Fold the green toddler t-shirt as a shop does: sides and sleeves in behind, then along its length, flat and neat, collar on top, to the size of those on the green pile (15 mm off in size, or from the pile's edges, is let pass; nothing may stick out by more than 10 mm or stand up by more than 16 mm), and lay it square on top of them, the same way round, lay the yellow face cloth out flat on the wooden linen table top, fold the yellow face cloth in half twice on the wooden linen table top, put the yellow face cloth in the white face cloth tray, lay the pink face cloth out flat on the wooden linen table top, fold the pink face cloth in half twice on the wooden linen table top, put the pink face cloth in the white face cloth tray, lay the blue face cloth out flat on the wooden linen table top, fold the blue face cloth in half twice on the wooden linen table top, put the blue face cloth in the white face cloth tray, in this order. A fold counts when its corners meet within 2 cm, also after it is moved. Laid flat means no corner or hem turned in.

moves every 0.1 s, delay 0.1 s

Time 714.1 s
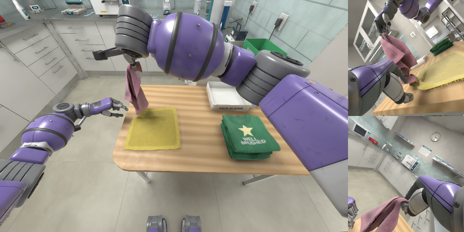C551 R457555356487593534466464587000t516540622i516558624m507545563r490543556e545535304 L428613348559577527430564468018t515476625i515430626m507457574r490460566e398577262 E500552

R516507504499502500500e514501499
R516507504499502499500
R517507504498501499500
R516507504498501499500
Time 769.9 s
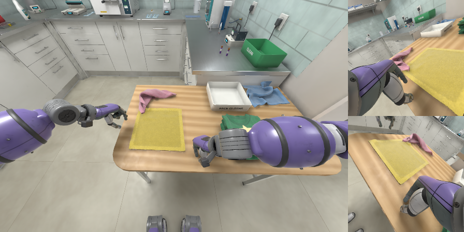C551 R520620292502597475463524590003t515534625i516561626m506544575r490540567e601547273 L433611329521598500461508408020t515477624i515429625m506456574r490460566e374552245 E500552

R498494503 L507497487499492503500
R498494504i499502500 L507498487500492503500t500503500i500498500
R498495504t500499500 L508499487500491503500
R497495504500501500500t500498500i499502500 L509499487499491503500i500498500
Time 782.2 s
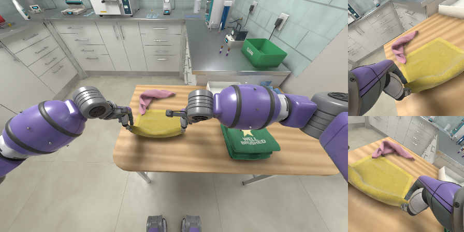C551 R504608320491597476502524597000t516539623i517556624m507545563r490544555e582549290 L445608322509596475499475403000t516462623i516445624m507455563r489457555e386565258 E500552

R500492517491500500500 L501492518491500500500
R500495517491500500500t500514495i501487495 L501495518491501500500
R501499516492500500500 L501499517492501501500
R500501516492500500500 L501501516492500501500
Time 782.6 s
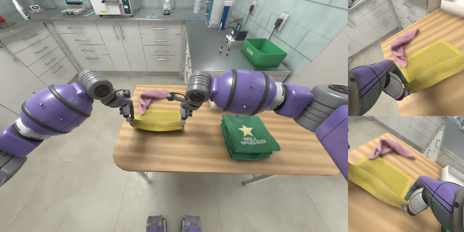C551 R504605326491593464502537593000t516539624i516555624m507545563r490544555e580546292 L446605329509592462498462407000t516462623i516445624m507455563r489457555e391565267 E500552

R501504516493500500500 L501504516493500500500
R501505516493500500500 L501505516493500500500
R501506515493500500500 L500506516493500500500
R500507514493500501500 L501507515493500500500
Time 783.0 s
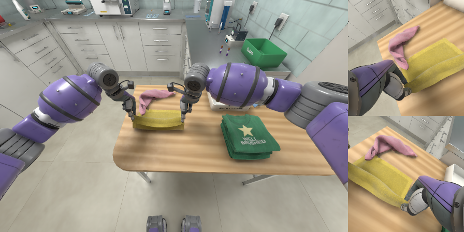C551 R505606333491588453502548588000t516538624i516555624m507545563r490544555e574546295 L446606336508587451498451413000t516462623i516445624m507455563r489457555e399564277 E500552

R500507513494500500500 L500508514494500500500
R500507512495500500500e488499505 L501507513495500501500
R500508510496500500500 L501508511496500501500
R501509510 L501509510
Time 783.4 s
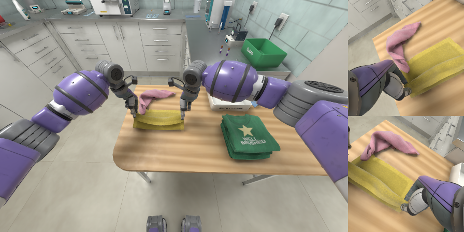C551 R505609337490584446501555584000t516538624i516555624m507545563r490544555e569547297 L446609341508583445499445417000t516462623i516445624m507455563r489457555e406563282 E500552

R500510508498500500500 L500511509498500500500
R500510508498500500500 L500510508498500500500
R500511507498500500500 L500510508
R500510507498500500500 L500510507499500500500
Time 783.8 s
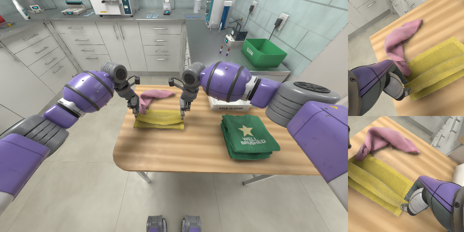C551 R505613340490582443501557582000t516538624i516555624m507545563r490544555e566548298 L446613344508581442499442418000t516462623i516445624m507455563r489457555e409564284 E500552

R500509506 L500509506499500500500
R500508504499500500500 L500508504498500500500
R500505502 L501505502
L500502501
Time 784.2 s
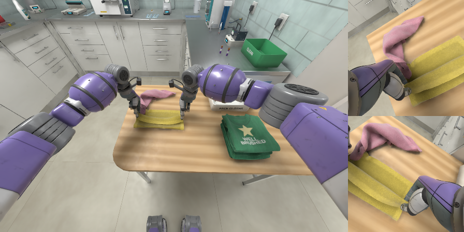C551 R505616342491581442501559581000t516538624i516555624m507545563r490544555e563550298 L446616346508580441499440420000t516462623i516445624m507455563r489457555e412564286 E500552

hold
L500500500
hold
L500500500501500500500
R501501501503500500500 L500500502504500500500
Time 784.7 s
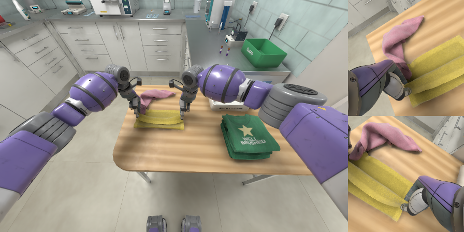C551 R505616342490581442501559581000t516538624i516555624m507545563r490544555e563550298 L447617346508580441499441419000t516462623i516445624m507455563r489457555e412564286 E500552

R500502502507500500500 L501500504507500500500
R500502502510500500500 L501500504510500500500
R500502502511500500500 L501500505511500500500
R500502502510501500500 L501500505511500500500
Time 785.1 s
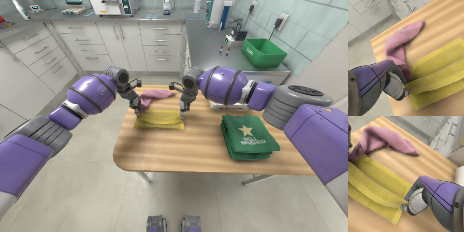C551 R505617343491586451501550587000t516538624i516555624m507545563r490544555e565550297 L447617348508586450498450413000t516462623i516445624m507455563r489457555e410565284 E500552

R500502502508501500500i502487495 L501500504509500500500
R500502502505500500500 L501500502506500500500e493499495
R500501501 L500500501
Rt501515494
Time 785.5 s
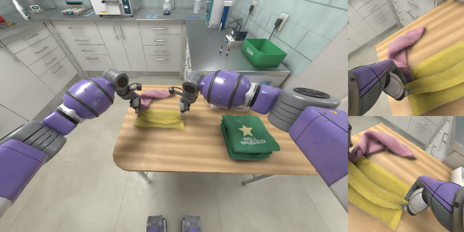C551 R505618345490591459502541591000t516539624i516555624m507545563r490544555e568551296 L447617350507591460499460408000t516462623i516445624m507455563r489457555e407566281 E500552

hold
R500500500501500500500
R500499500505500500500 L500499500504500499500
R500498500509500500500 L500498500509500499500t501487496i502511496
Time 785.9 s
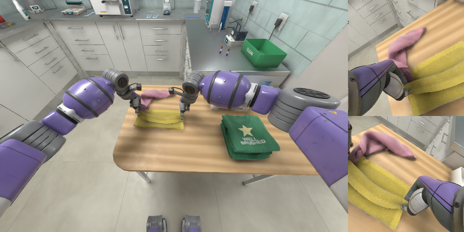C551 R505618345490592462502539592000t516539624i516555624m507545563r490544555e569551296 L447617350508592461498461408000t516462623i516445624m507455563r489457555e406566281 E500552

R500498500511500500500t501510496i502491497m500500502r500499503 L500498500511500500500
R500498500511500500500t499502499i500499500m500499507r500499505e510498497 L500498500512500500500t501488496i502510496
R500499500511500500500t499496501i499504501m499500507r500497508 L500498501512500500500t500492497i501507497m500500502r501501503
R500498501512500500500t499494501i499506501m499499508r500499506 L500498501511500499500t499501500i499500500m500503505r501501505
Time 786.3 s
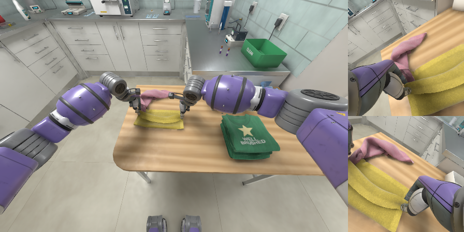C551 R505617345491597476502524597000t515537624i516557625m507544568r490542560e573550294 L447616351508597477498477403000t516461623i517444624m507455564r490457556e401568275 E500552

R500498501512500500500t499493501i499506501r500499505 L500498501511500499500t499506501i499495501m499501509r501502509
R500498501511500500500t500496500m500499504r500499503 L500499500511500500500t499508501i499494501r500502508
R500499501511500500500t500497500i499503500m500500502 L500499500512500500500t499509501i499493501m500499505
R500499500512500500500i500501500 L500499500512500499500t500505500i500497500
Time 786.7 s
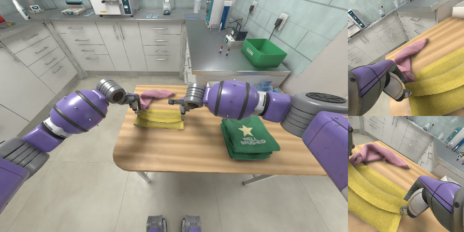C551 R505617346491599491502510600006t515531625i515562626m506543574r490540565e575552293 L447616352508599490498490400005t515467624i515438625m506456572r490460565e399569272 E500552

R500499500512500500500t500497500i500503500 L500499500511500499500t500503500i500497500m500500502
R500499500511500500500 L500499501510500500500
L501499501507500500500
R500500500502500500500
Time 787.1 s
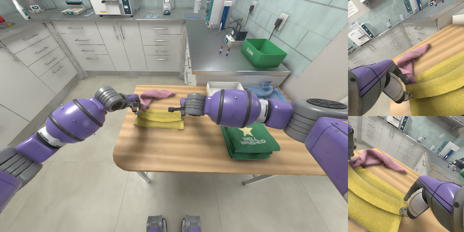C551 R505616347491599506502494600011t515528624i515565626m506544574r490540566e578554290 L447615352509599505498505400011t515471624i515435625m506456574r490460566e396571266 E500552

hold
hold
R500501501502500500500 L500501500502500500500
R500502503503500499500 L500501501504500500500
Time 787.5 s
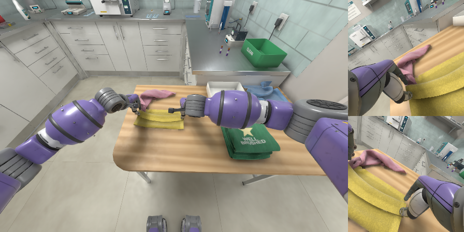C551 R505616347491599507502493600011t515528624i515565626m506544574r490540566e578555290 L447615353509599507498507400011t515472624i515435625m506456574r490460566e395572266 E500552

R500502504504500499500e498500501 L499502503505500500500
R500502505505500500500e498500501 L499501504506500500500
R500502506506500500500 L499501505507499500500
R500503506506500500500 L499501505508499500500
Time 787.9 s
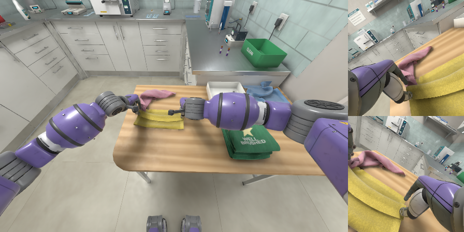C551 R505617349491599513502487599011t515528624i515565626m506544574r490540566e577555290 L447616354509599514498515401011t515472624i515435625m506456574r490460566e395573264 E500552

R500501507506500500500 L500501506508500500500
R500501508506500500500 L500500507508500500500
R500500510506500500500 L499498509507500500500
R501500511505500499500 L499497511506500500500
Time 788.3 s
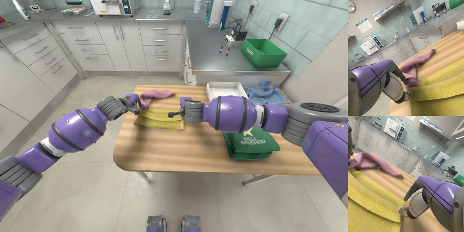C551 R505618353492597522501478598011t515528624i515565626m506544574r490540566e577557290 L447616357509596525499525403012t515472624i515435625m506456574r490460566e396575262 E500552

R501500512504500500500 L500496512506500500500
R500500512504500500500 L500495512506500500500
R500500513 L500495513504500500500e502498506
R500499513 L500495514
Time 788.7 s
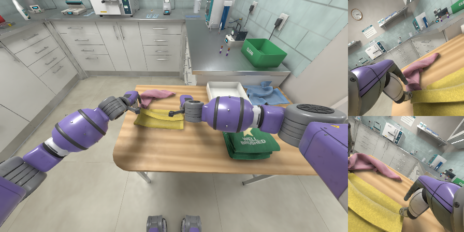C551 R505618358492596527501473596011t515528624i515565626m506544574r490540566e576558290 L447614362509594533499533406012t515472624i515435625m506456574r490460566e397576262 E500552

R500499514 L499494513
R500499512 L500494511
R500498509499500500500 L499492509499501500500
R501495506498499501500 L498492505498502499500
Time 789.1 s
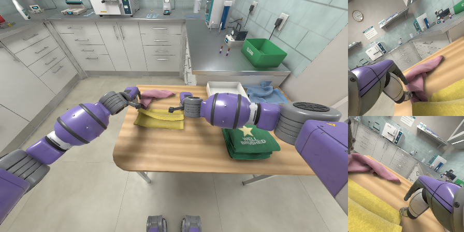C551 R505617363492596527501473596011t515528624i515565626m506544574r490540566e574558291 L447611367509594533499534406011t515472624i515435625m506456574r490460566e398575266 E500552

R502491504496498501500e503488504 L496489503496502498500
R504488503495498501500e505484504 L497488502495503498500
R505485502496498500500 L497487502495503498500
R505485501496498500500 L497488502496503498500
